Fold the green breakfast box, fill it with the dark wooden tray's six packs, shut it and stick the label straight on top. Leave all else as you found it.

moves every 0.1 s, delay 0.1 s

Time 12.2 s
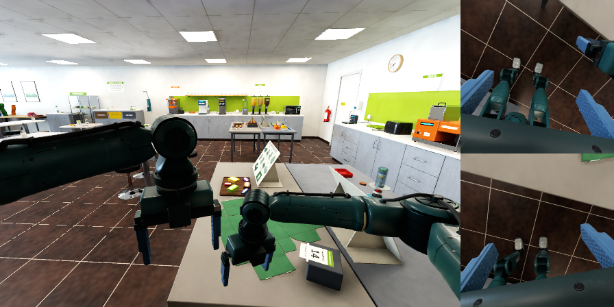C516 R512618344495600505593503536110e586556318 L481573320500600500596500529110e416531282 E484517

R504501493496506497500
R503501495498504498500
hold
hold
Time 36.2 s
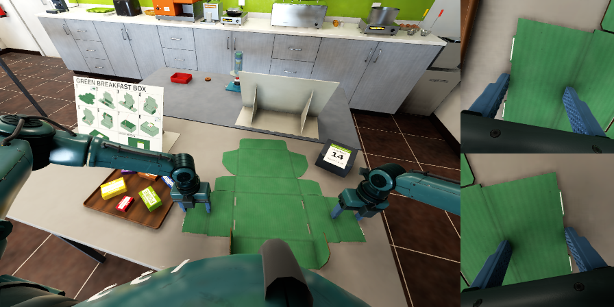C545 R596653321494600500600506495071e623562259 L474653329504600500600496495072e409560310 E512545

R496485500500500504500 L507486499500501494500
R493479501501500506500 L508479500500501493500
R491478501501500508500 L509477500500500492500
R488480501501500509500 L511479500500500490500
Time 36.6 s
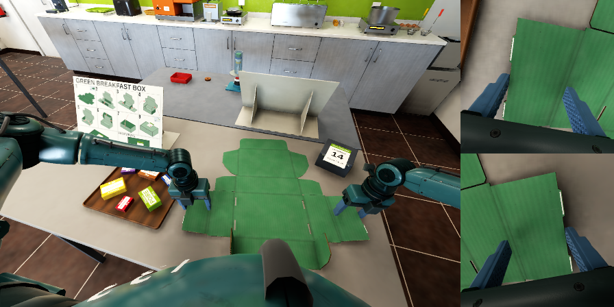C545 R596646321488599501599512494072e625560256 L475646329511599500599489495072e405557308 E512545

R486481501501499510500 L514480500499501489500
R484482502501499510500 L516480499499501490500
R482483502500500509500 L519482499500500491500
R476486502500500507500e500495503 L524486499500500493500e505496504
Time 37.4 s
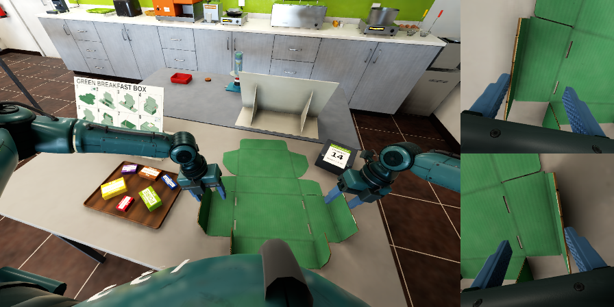C545 R580633322476597502597524494070e626556258 L491632328524597499597476495070e409554311 E512545

R494505501500499501500 L505506500500501499500
R514508500500499498500 L485508501500501502500
R530508499500500494500 L470509502500500506500
R536502499500500492500 L465503502500500508500e486490493
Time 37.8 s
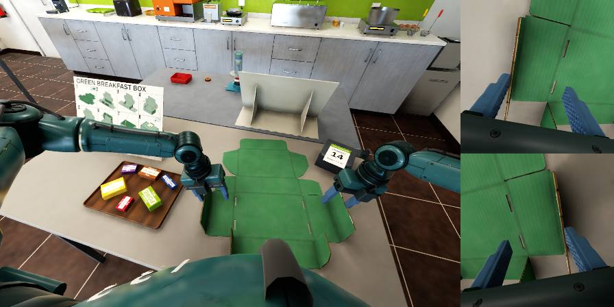C545 R585634322481598501598519494071e626556257 L486633328519598499598481495071e407553310 E512545

R531493502500500491500 L470493506500500509500e491487496
R510491522500500493500 L492492524500500507500
R489497544500500496500 L515498543500500504500
R477505556500500497500e463505550 L528506553500501503500
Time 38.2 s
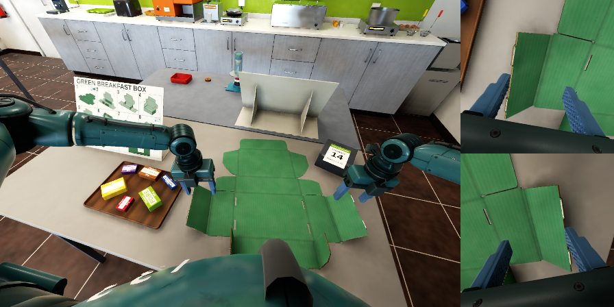C545 R590632331491600501599509494070e622556264 L483632339509600499599491495070e411551313 E512545

R476512553500500498500 L529513550
R478526541 L526527537501500501500e545516513
R481539526500500499500 L521539524
R488530513 L513530513
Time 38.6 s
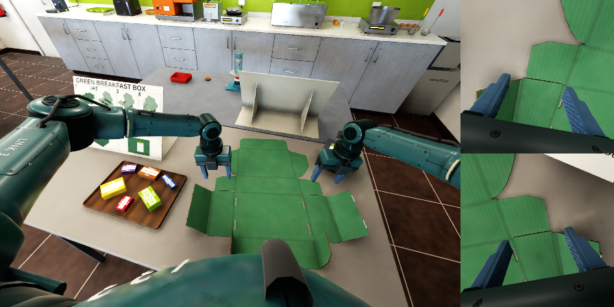C545 R580642348492600499600508494070e603562280 L494642355507600499600493494070e431558318 E512545

R496511505 L504511504501500500500
hold
hold
R500501500
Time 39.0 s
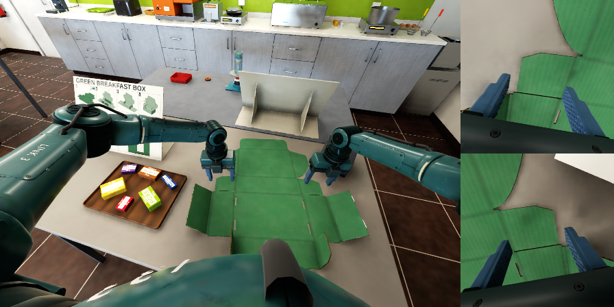C545 R579645350493600500600507494070e601564282 L495645356507600499600493494070e433560318 E512545

hold
L500501500
R500501499
hold
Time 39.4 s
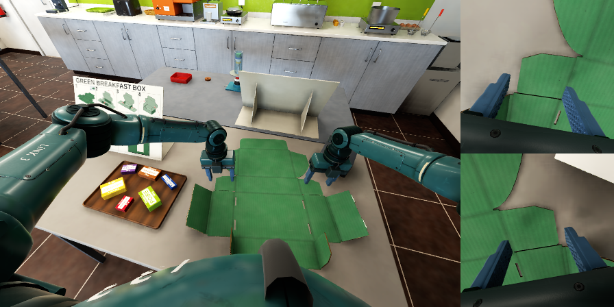C545 R579645350493600500600507494070e601564281 L495645356507600500600493494070e433560318 E512545

hold
hold
R500516500 L502516500
R500529499 L504529500
R498523499 L504523499
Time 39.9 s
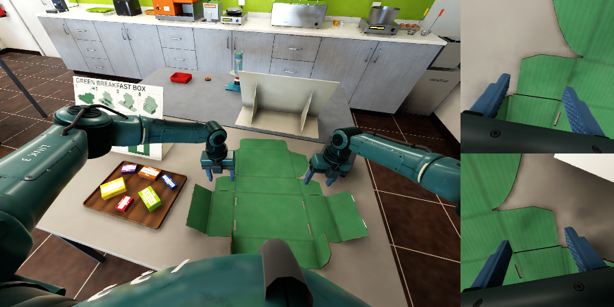C545 R579650349493600500600507494070e598568282 L496650356507600499600493494070e435564318 E512545

R496507500 L504507500
R493503501 L507505499
R491502501 L510504499
R491502501 L510504499
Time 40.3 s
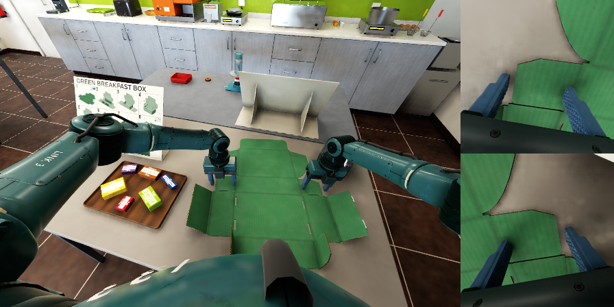C545 R578653350494600500600506494071e597568283 L496652356505600500600495495072e438564318 E512545

R494500501 L509502499
R496493501501499502500 L508496499500500496500
R497485501501500504500 L506487499500500495500
R494480501501500506500 L507480499500500493500
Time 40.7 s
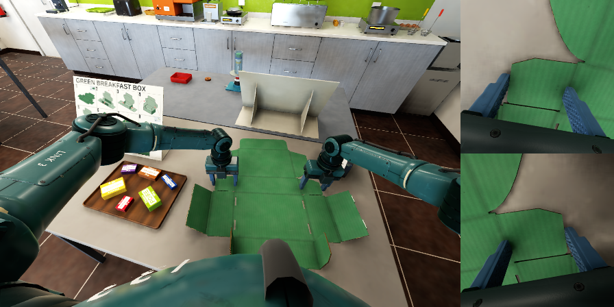C545 R577651349493600500600507495071e599567281 L498651355506600500600494495071e437563318 E512545

R492479500500500507500e509490498 L508478499499501491500e487490500
R490480500500500509500e508490497 L510479499499501490500e487491501
R488481501501499510500 L512480499500500490500
R485482501501499509500 L515482499500500491500
